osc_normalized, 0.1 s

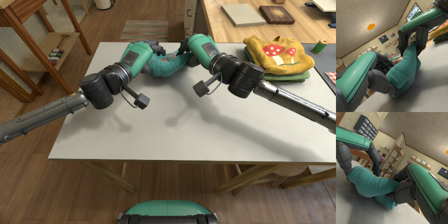R 573 -43 932, 57 42 -70, 62 34 71, 4, tips 14 33 125, 22 51 126, 7 53 127, -13 48 122, -28 84 110. L 559 33 922, 62 -39 -68, -58 35 -73, 50, tips 10 -11 127, 22 -78 127, 4 -74 128, -12 -75 124, -28 -88 109. Base. Head 0 46. Camera 153 0 1240, 56 0 -83, 0 -100 0

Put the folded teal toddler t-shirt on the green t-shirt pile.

[0.000, 0.000, 0.000, 0.000, 0.000, 0.000, 1.00, 0.000, 0.000, 0.000, 0.000, 0.000, 0.000, 0.000, 0.000, 0.000, 0.000, 0.000, 0.000, 0.000, 0.000, 0.000, 0.000, 0.000, -0.006, 0.000, 0.000, 0.000, -0.34, 0.000, 0.000, 0.000, -0.004, 0.029, -0.002, -0.001, 0.022, 0.002, 0.002, 0.033, 0.001, 0.000, 0.000, 0.000, 0.000, 0.000, 0.000, 0.000, 0.000]
